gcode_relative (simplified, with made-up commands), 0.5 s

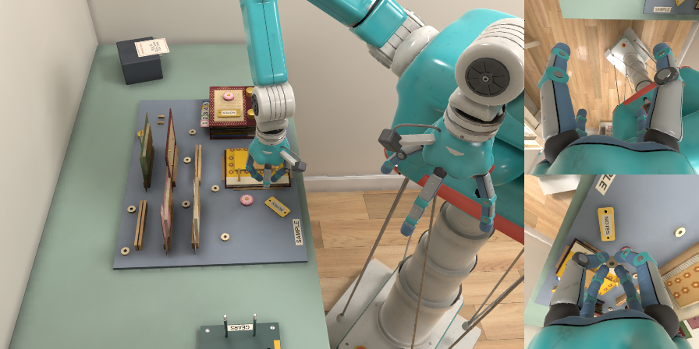R 273 -382 95, 1 -1 -100, 60 -80 1, 16, tips 0 -14 123, 15 0 123, 0 15 123, -14 0 123. L 353 -36 397, 0 0 -100, 0 -100 0, 126, tips 0 73 123, 73 0 123, 0 -73 123, -73 0 123. Base. Camera 815 34 883, -52 -41 -75, -65 76 3

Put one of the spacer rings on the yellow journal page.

T1 G91 G1 X-0.6 Y0.0 Z0.3 A0.0 B0.0 C0.0 S12.7
T2 G91 G1 X-0.9 Y-1.2 Z0.1
M100 (base) 0.3 5.0 -6.9
